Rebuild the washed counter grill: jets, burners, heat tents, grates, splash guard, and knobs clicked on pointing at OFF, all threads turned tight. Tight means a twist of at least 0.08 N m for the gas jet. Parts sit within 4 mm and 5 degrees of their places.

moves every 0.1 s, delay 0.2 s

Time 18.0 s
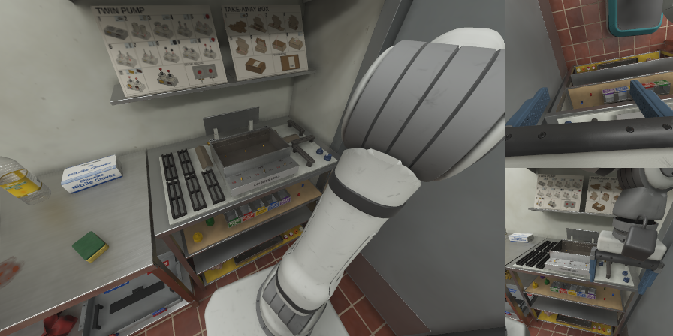C543 R601587347500600500406500467110e535517285

hold
B500500497
B501500488
B502500474
R501500500 B504500458
B505500441
R501500499 B506500426
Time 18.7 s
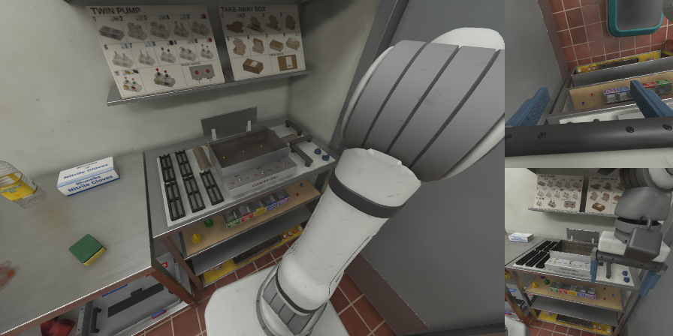C543 R602587347500600500406500467110e535517285

B506500413
B508499401
R501500500 B509499394
B508500388
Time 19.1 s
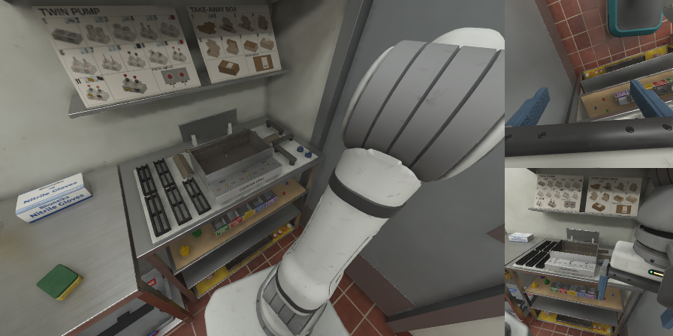C543 R602587347500600500406500467110e535517285

R500500499500501500500 B508500382
B509498380
B510498385
B505502396
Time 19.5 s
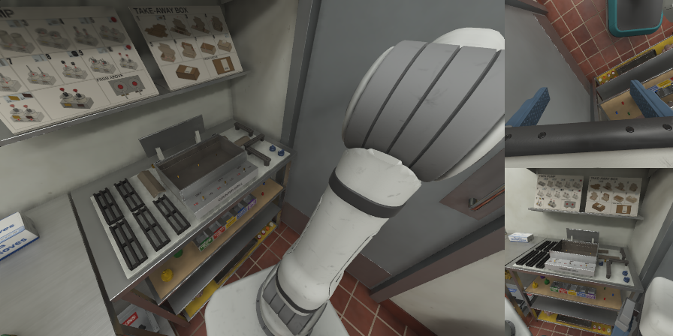C543 R602587347500600501405500468110e535517286

B507499405
B506497416
B503501431
R496497495 B502500444
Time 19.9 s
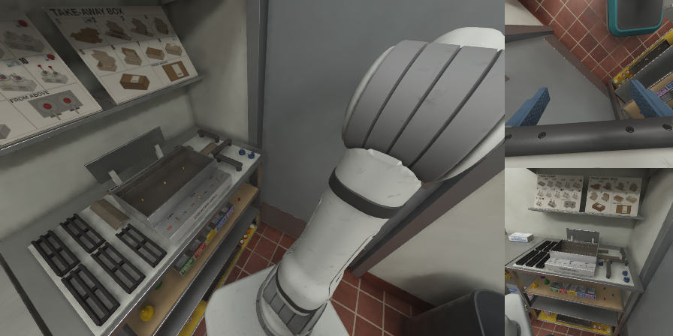C543 R602588347499600500405499468110e534517284

B502498461
R501503506499499500500
B502499491
R498498498 B506499508
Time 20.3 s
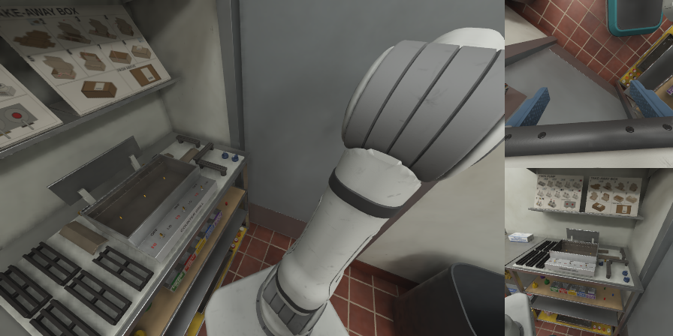C543 R602588347499600500406499467110e534517284

B510499524
R499501503 B513499544
B517500562
B520501579
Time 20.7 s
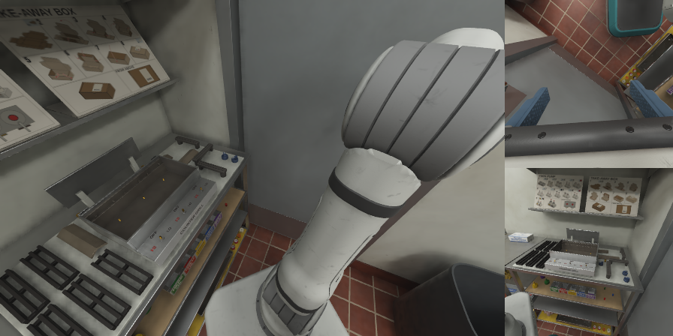C543 R601587348500600500406500467110e534517285

R499500502 B523501591
B525501603
R499500501500499500500 B527502613
B528503621
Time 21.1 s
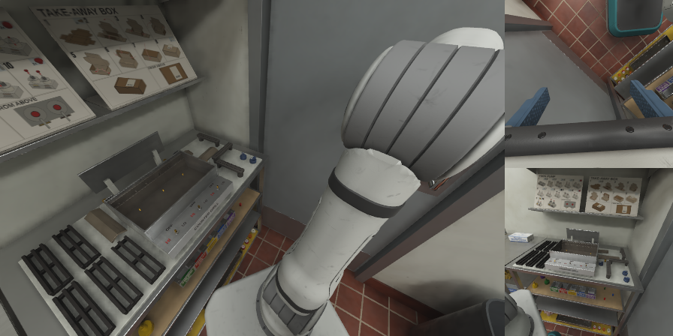C543 R601587348500600500406500467110e535517284

B529503626
B528503626
B528505621
B527506615
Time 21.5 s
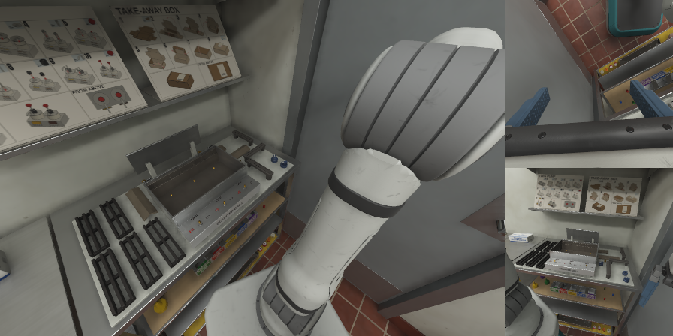C543 R601587348500600500406500466110e534517285

B524506610
B523508595
B520508578
R499500499 B514507564
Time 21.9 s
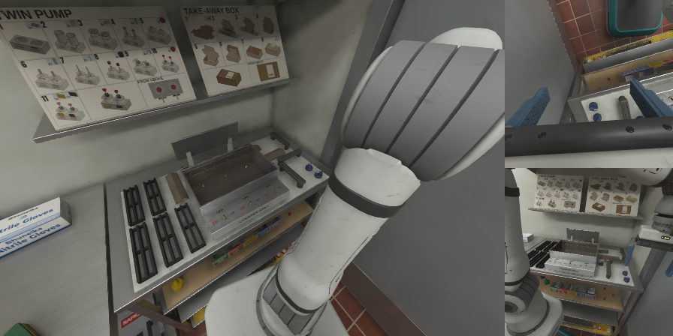C543 R601587348500600500406500466110e534517285

B511509548
R501500499 B507510530
R499499500500501500500
hold
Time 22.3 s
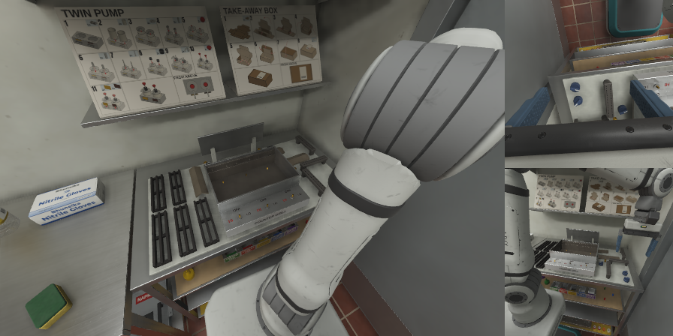C543 R601587348500600500406500466110e535517285

R502500497
hold
R500500501
hold
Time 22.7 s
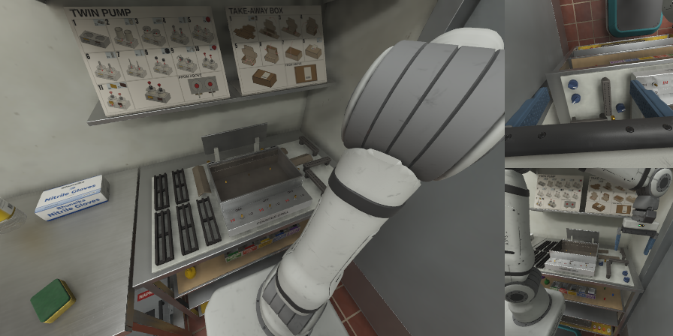C543 R601587347500600500406500467110e535517285

hold
hold
hold
hold
R497500505501506500500 B500500500
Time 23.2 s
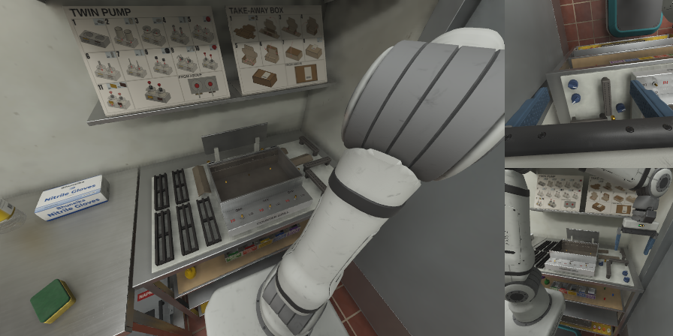C543 R601587347500600500406500467110e534517285

R493499510501513501500
R488499517502521501500
R486499521502526502500
R483499525503531502500
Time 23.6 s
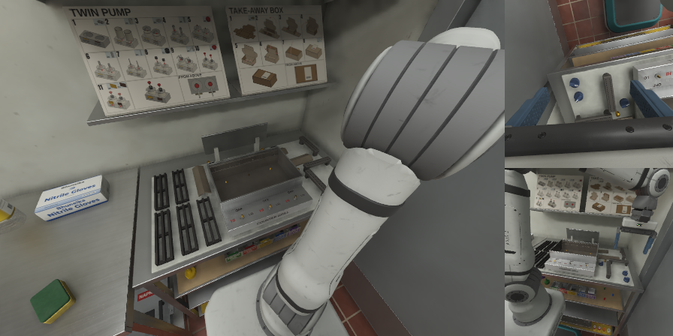C543 R599587351499600501402499482110e534517286

R482498527503535503500
R480498529503537503500
R480498529503537504500
R481499530503537505500
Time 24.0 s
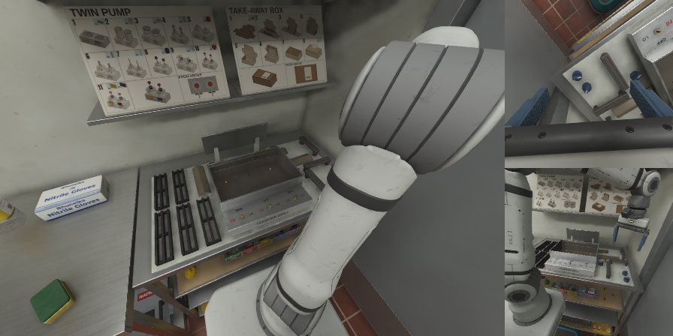C543 R592586362497600506404496528110e535517288

R481499529503537505500
R481498529503537505500
R480497529503537506500
R480498529502537507500
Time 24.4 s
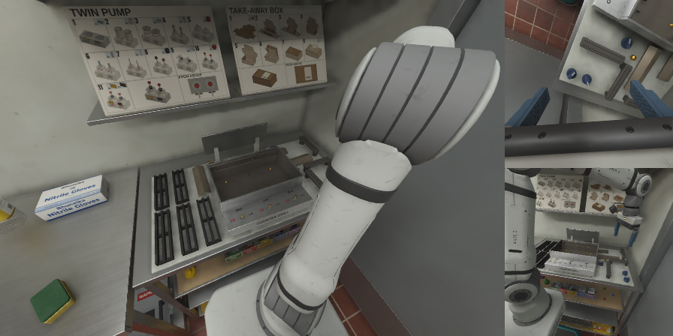C543 R585586373495599511430489571110e535518292

R481499529502536507500
R480499529502536507500
R480498528501536508500
R481498529501537509500
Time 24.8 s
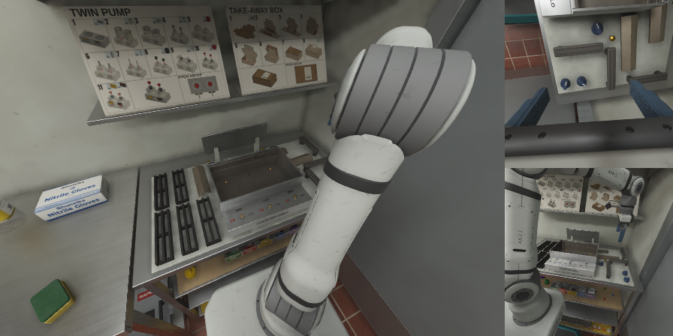C543 R577585385493598517475482595110e535519296

R481498529501536509500
R480498529501536509500
R480498528501536510500
R481498529501536510500
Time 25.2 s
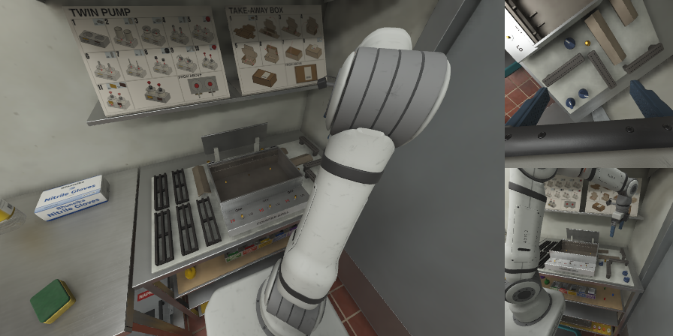C543 R570584397491597521526482595110e535520301

R481498529500536511500
R480498528500535511500
R481499528500534511500
R483499525500531510500
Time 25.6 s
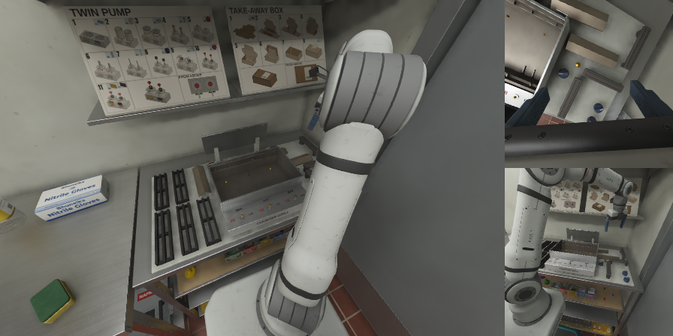C543 R562584409489596526570489570110e535522307

R485498521500526509500
R489499516500520508500
R492498511500514506500
R496499506500508503500
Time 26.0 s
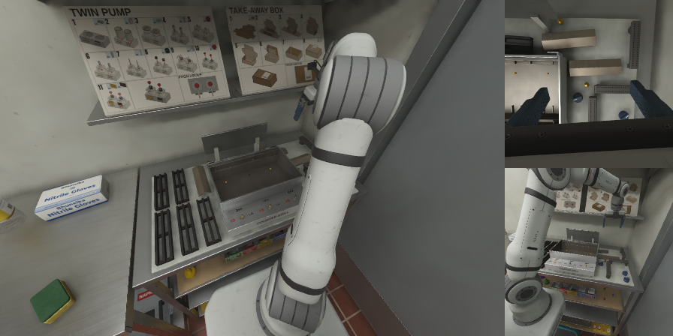C543 R556583417488594531592499540110e534524312

hold
hold
hold
hold
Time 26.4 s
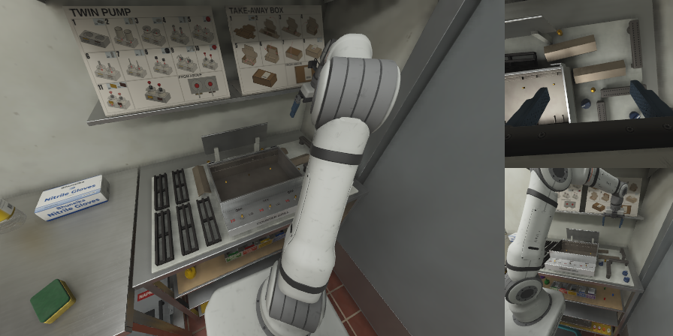C543 R555583419487594531594502533110e534524313

R501503499501494498460
R501507499501487495460
R501511498501480493460
R501514498501475491460
R502517498501470490460
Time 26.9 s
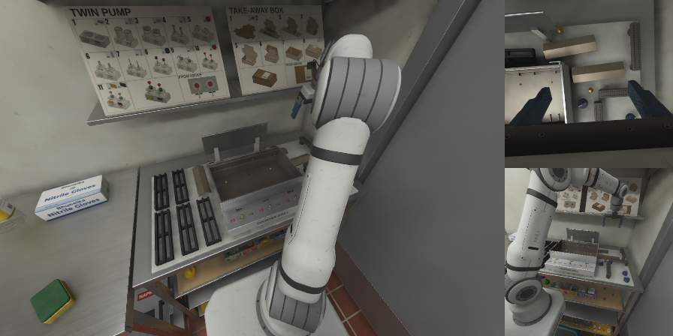C543 R556585419488594531590497544095e534524313

R502519498501466489460
R502520497501464488460
R502520497501463488500
R502519497501462489500
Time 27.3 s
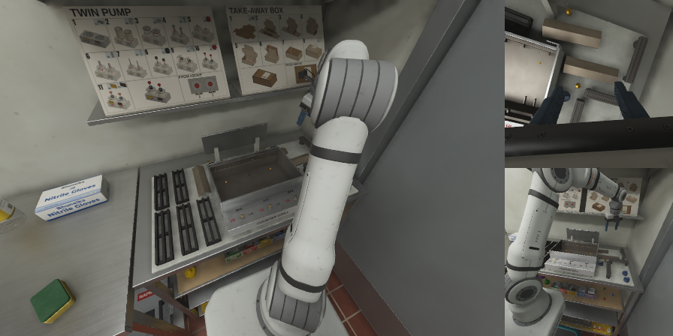C543 R556592418489596527562486577059e535525315

R502520497501462490500
R502520498501463490500
R502519497501463490500
R502520497500462490500
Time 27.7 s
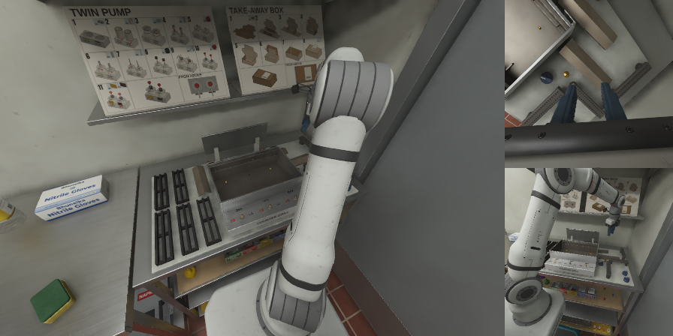C543 R557600417490597523513478597032e535526317

R503520497500462491500
R503520498500462492500
R503520497500462492500
R503520497500462492500
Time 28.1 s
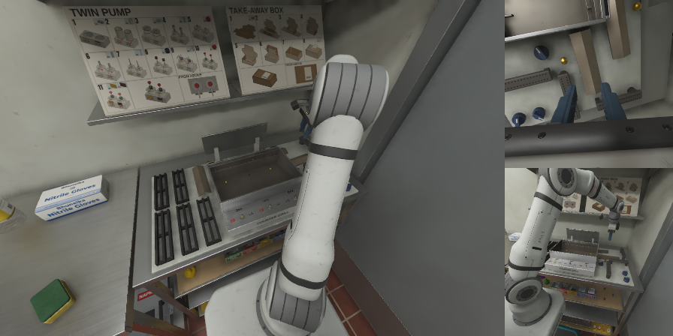C543 R558608416492598519461479590032e536528319

R503519498499462492500
R503519498499462493500
R503520498499462493500
R503520497499462494500
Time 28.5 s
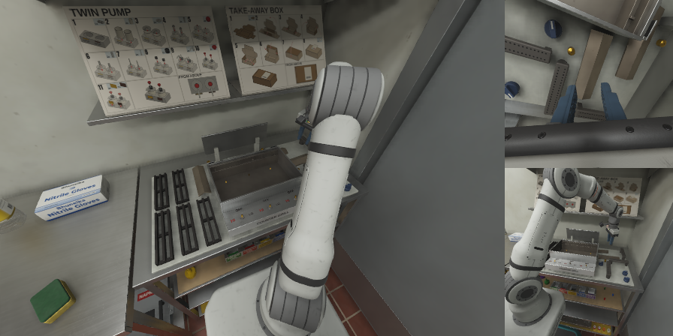C543 R559616415494599515419487557032e537529323

R503520497499462494500
R503520498499462494500
R503519498499462495500
R502520497498461495500
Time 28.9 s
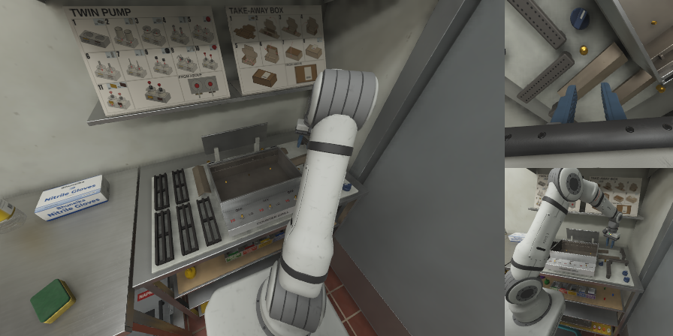C543 R560624414496599511401495509032e537532326

R502520497498461496500
R500520497498462496500
R500520496498462496500
R498520495498462497500
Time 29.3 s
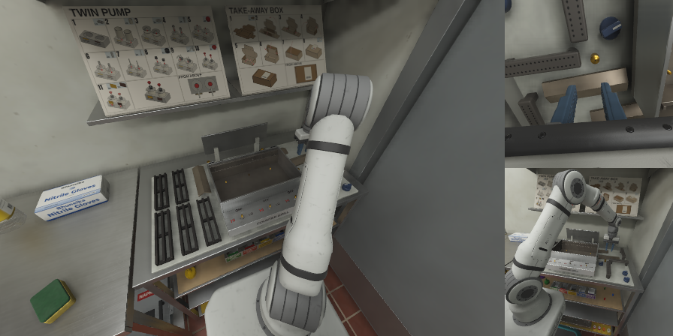C543 R561632413497600506410500456032e538534330

R496518495498463498500
R495517495498468498500
R496514495498473498500
R497511496498479499500
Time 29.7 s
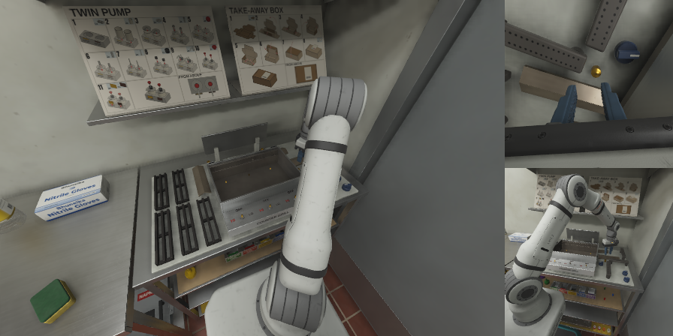C543 R560640411499600503443501418032e538536332

R497507497499485499500
R498504499499492500500
hold
hold
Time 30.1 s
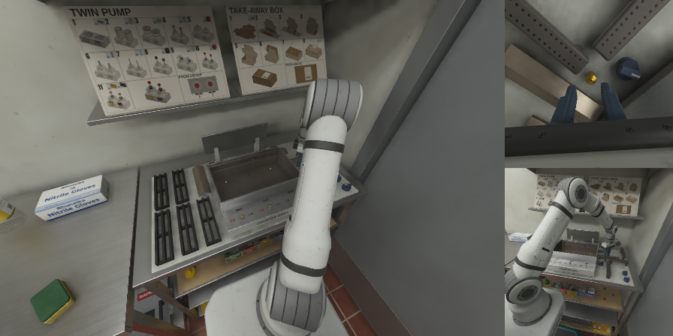C543 R559644409500600500466500406032e538537333

R500500499500500500500
hold
R500504499
R502511498
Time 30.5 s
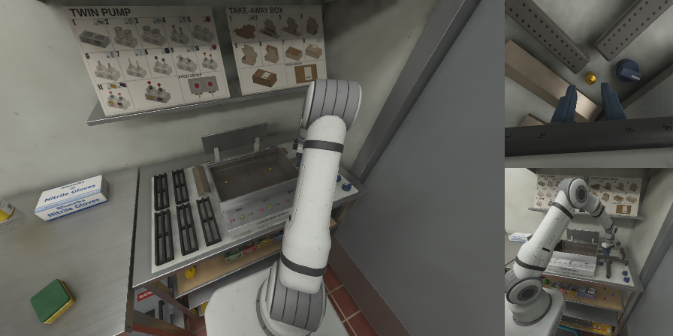C543 R559644409500600500468500405032e538537334

R502517497
R501520498
R500518500
R500516500
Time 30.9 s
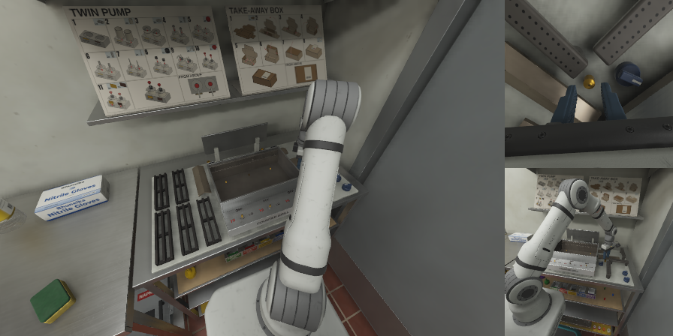C543 R559648409500600500468500405032e538538335

R500511500500500500468
hold
hold
hold
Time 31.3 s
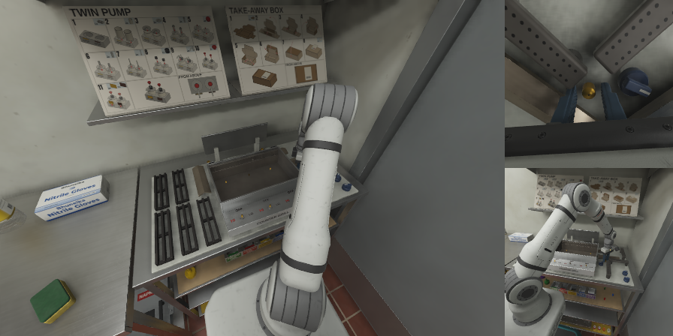C543 R559654409500600500468500405032e539540338

hold
hold
R500495500
R499487500500499500500
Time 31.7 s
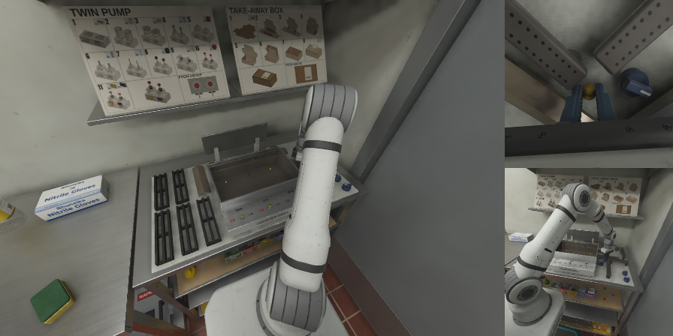C543 R559654409500600500468500405017e539540338

R497477500500496500500
R493469499500491500500
R489464499500485500500
R485460499500480500500
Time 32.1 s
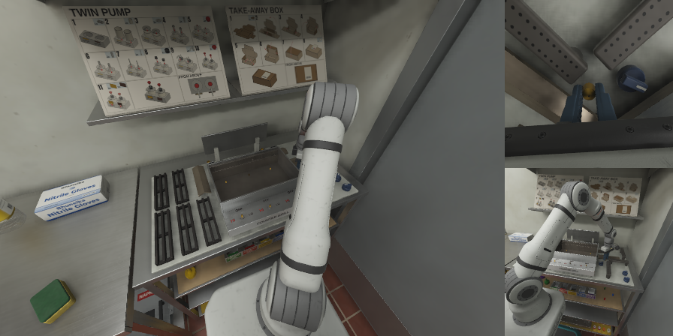C543 R559650409500600500470500405017e538539336

R482459498500475500500
R480460498500473500500
R477464497500471500500
R475470496500470500500
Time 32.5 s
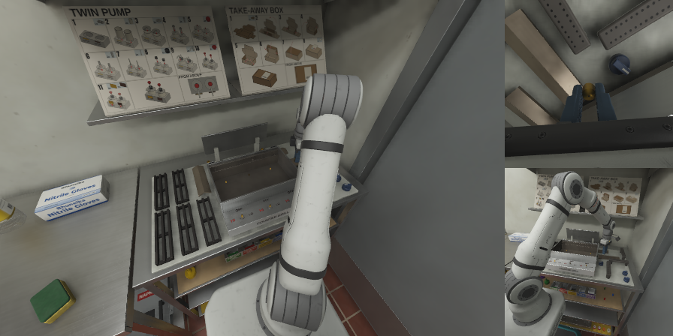C543 R552633408500600500501500400017e533532327

R471478495500469500500
R469487494499468500500
R468499494499467500500
R469511495499467500500
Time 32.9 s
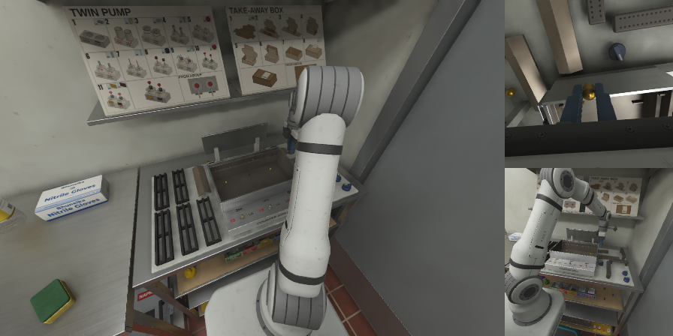C543 R541622407500600500542500409017e528528322

R472520496500468501500
R477526498500470501500
R482529499500473501500
R486528500500476500500
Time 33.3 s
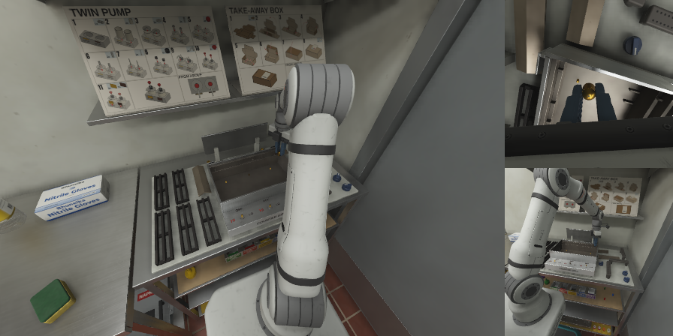C543 R530627405500600500577500437017e524528323

R489523501500481500500
R492517501500486500500
R495511501500491500500
hold
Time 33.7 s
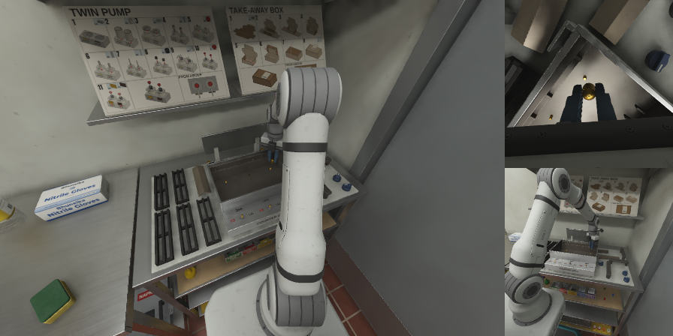C543 R524637405500600499593500463017e522531327

hold
hold
hold
R500505501
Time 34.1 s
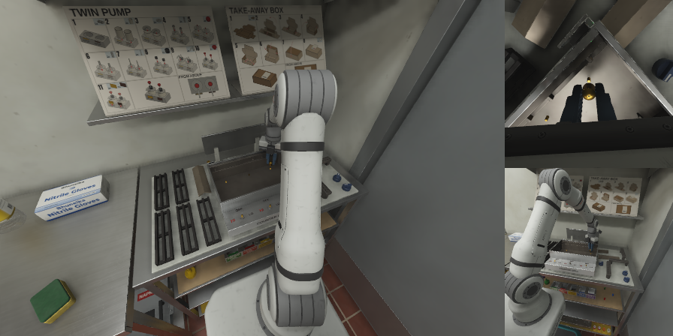C543 R523639405500600500595500468017e522531328

R500511501
R501514500
R501513500
R500511500
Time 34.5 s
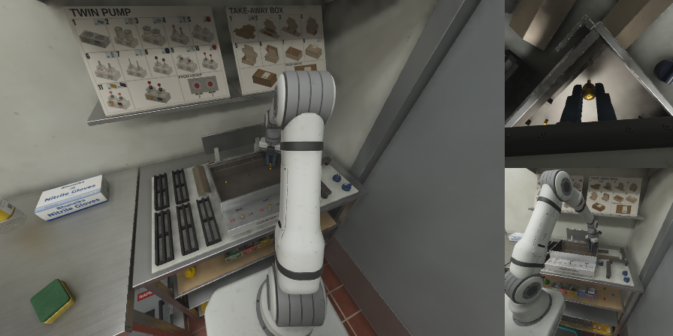C543 R523643406500600499595500468017e522532329

R500511500
hold
hold
R500501500
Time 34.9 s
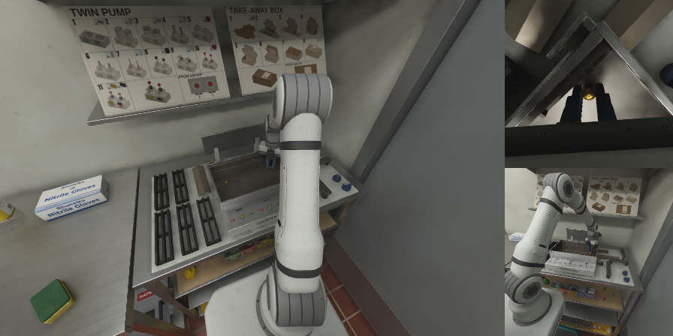C543 R524646406500600500595500468017e522534331

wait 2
R500501500501524500500
R500501500501549500500
R500501500501563500500
R500501500500564501500
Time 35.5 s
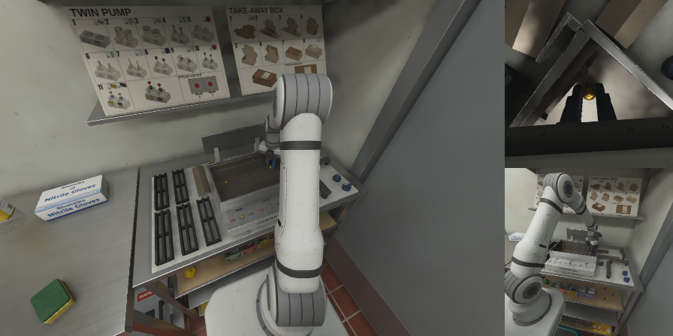C543 R524646406500600500581500441017e522533331

R499501500500564501500
R499501500501565500500
R499501501501565500500
R499501501501564500500
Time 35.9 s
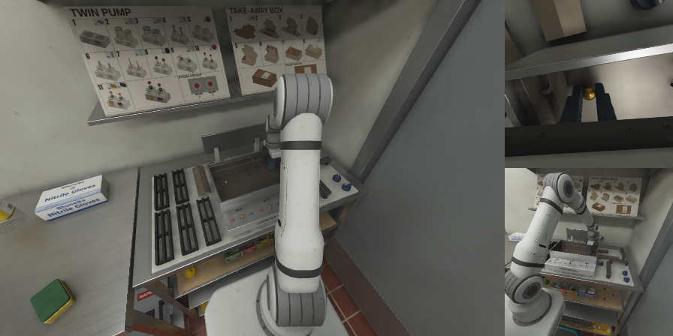C543 R524646406500600500507500400017e522533331

R499501501501564500500
R499501501501564500500
R499501502501565500500
R499501502501565500500
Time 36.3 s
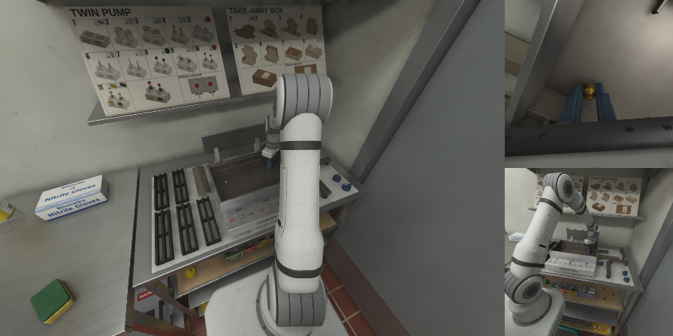C543 R524646405500600499428500431017e522533331

R500501502501565500500
R500501502501564500500
R500501502501564500500
R501501502501564500500
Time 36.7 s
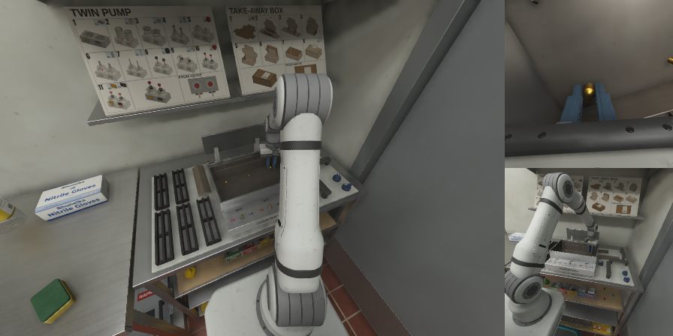C543 R523646405500600499401500512017e522533331

R501501502501565499500
R501501502501565499500
R501501502501565499500
R502501502501564500500
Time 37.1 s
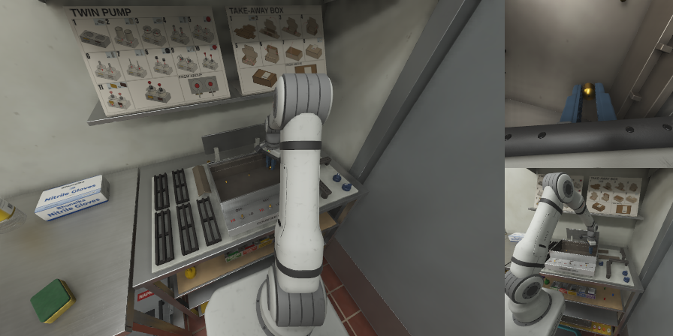C543 R523646405500600500446500584017e522533331

R502501502501564500500
R502501501500564500500
R502501501500565499500
R502501500500565499500
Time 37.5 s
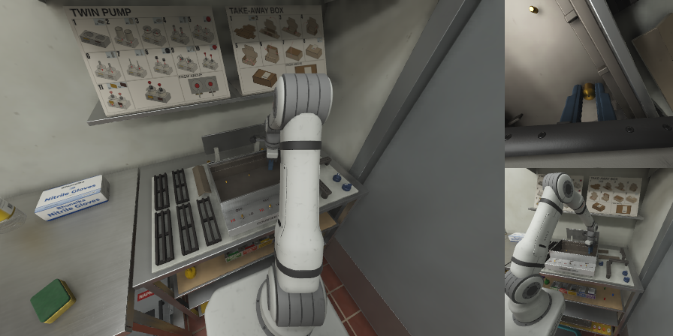C543 R523646406499600500530500595017e522534331

R502501500500565500500
R501501500501560500500
R501501500500540499500
hold
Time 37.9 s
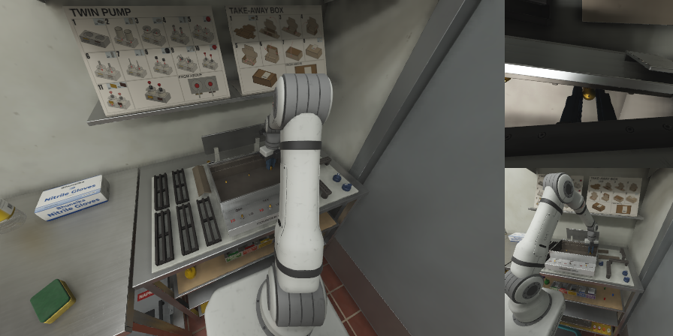C543 R523646406499600500592501539017e522533331

R501501499500504500500
hold
hold
R501501499500500499510
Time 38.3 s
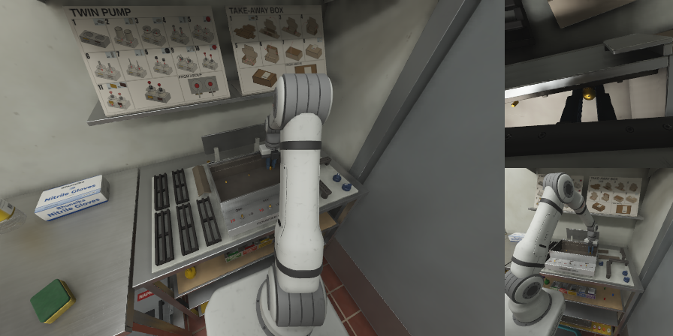C543 R523647406499600500597500524017e522533331

R501501499500500499506
hold
hold
R500500500500487500500
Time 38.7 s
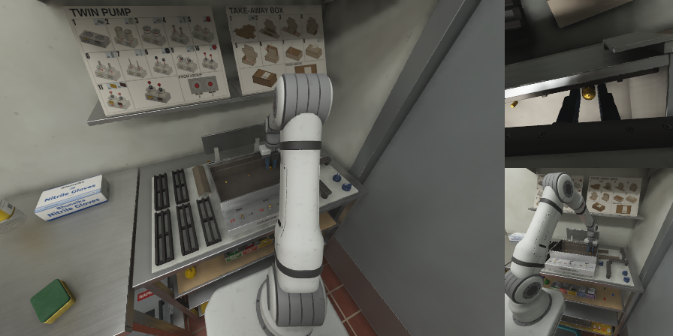C543 R524647406500600500597500524023e522533331

R499500500499465500500
R500500500499447500500
R500499501500439500500
R500499500500438500500
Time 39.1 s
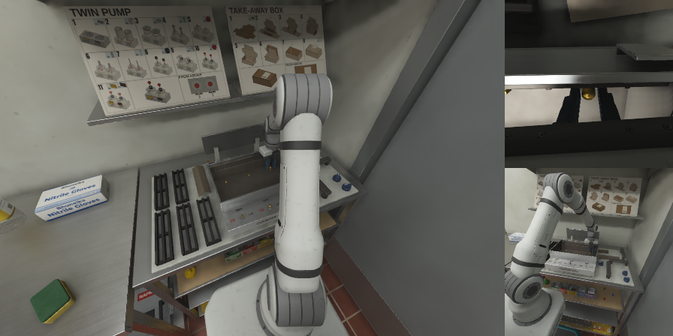C543 R523647406500600500580500560023e522534331

R500499500500439500500
R500500500499439500500
R500500500500439500500
R500500500500438500500
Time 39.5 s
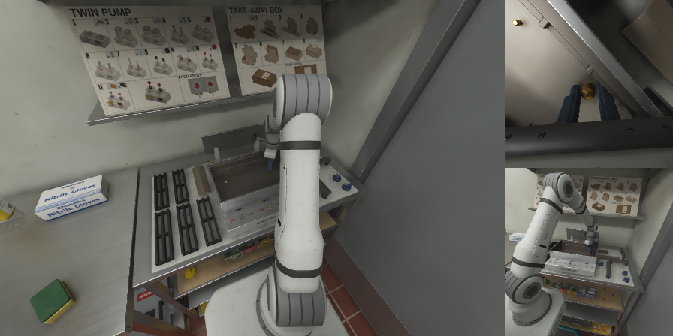C543 R524647406500600500508500600023e522534331

R500500499500438500500
R500500500499438500500
R500500500499439500500
R500499500500439500500
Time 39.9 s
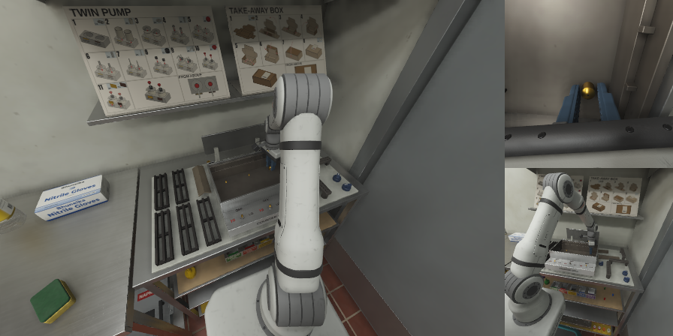C543 R523647406500600500430500571023e522534331

R500499499500439500500
R500499500500438500500
R500500500500438500500
R500500500500439500500
